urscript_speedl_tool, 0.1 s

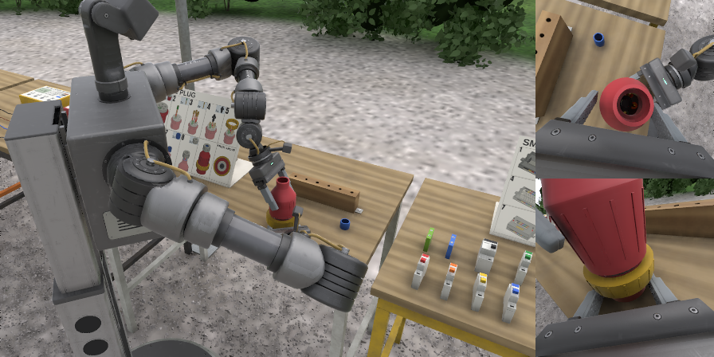R 44 808 1015, -16 38 91, 98 0 18, 69. L 39 706 1030, 44 87 -23, -47 0 -88, 90. Base. Camera 1684, 0 53 85, 100 0 0

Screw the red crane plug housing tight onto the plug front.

speedl(in_tool([0.000, 0.000, 0.000, 0.00, 0.00, 0.00]), a=5) # right
rq_move(111) # right
speedl(in_tool([0.000, -0.001, 0.009, -0.04, -0.47, -0.02]), a=5) # left
rq_move(46) # left
set_base([0.000, 0.000, 0.00])
